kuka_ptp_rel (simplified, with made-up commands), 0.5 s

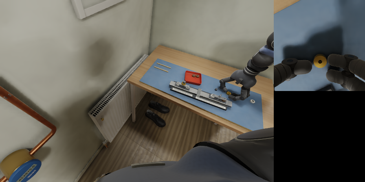R joints 17 113 -42 123 -58 6 -82, 416 -684 22, 1 0 -100, -97 -26 -1, 25, tips 0 -24 158, 15 23 159, -15 23 160. Torso joints 536. Base. Camera 138 -17 606, 60 -17 -78, -26 -96 1

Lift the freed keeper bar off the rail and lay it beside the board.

PTP_REL {A1 3.93, A2 3.54, A3 4.37, A4 5.43, A5 -4.96, A6 4.23, A7 22.87}
GRIP(24.4)
SET_thumb({thumb_x 0.0, thumb_y 0.0, thumb_z 0.8})
SET_index({index_x 0.0, index_y -0.4, index_z 1.1})
SET_middle({middle_x 0.0, middle_y -0.3, middle_z 0.8})
